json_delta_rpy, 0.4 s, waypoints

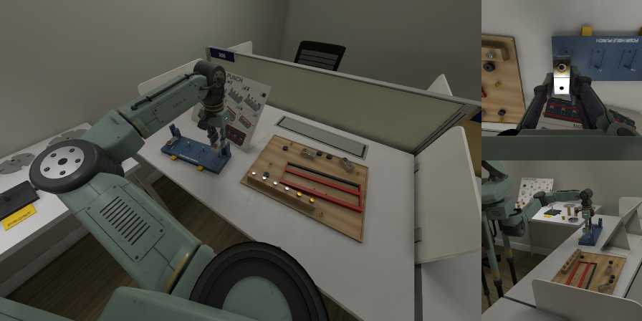R 682 200 122, 0 0 -100, 24 97 0, 26. Base. Head 12 48. Camera 233 16 544, 65 14 -74, 21 -98 0

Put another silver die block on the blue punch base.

{"arm": {"position": {"x": -2.6, "y": 12.4, "z": -28.5}, "rotation": {"roll": 0.3, "pitch": 0.1, "yaw": 0.1}, "grip": 0.14}, "base": {"forward": 0.1, "left": 0.2, "turn_left": 0.0}}
